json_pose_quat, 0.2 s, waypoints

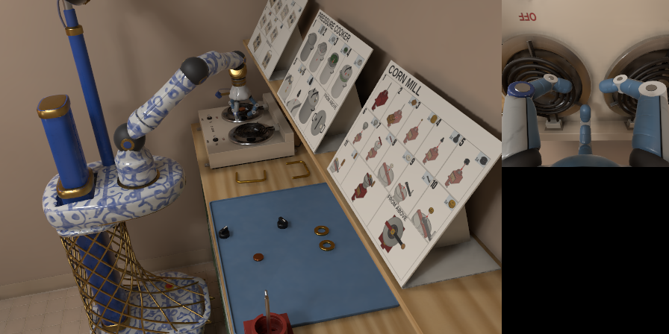R 505 263 123, 0 1 -100, 49 87 1, 44, tips 0 -30 133, 26 15 133, -26 15 133. Base. Camera 264 -1654 1034, 11 85 -52, 98 -18 -8
{"arm": {"position": [0.505, 0.263, 0.123], "rotation": [0.000, 0.255, 0.967, 0.004], "gripper": 0.044, "thumb": [0.000, -0.030, 0.133], "index": [0.026, 0.015, 0.133], "middle": [-0.026, 0.015, 0.133]}, "base": [0.000, 0.000, 0.000]}

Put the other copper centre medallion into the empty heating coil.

{"arm": {"position": [0.491, 0.161, 0.121], "rotation": [0.002, 0.252, 0.968, 0.003], "index": [0.026, 0.016, 0.133]}, "base": [0.000, 0.000, -0.001]}
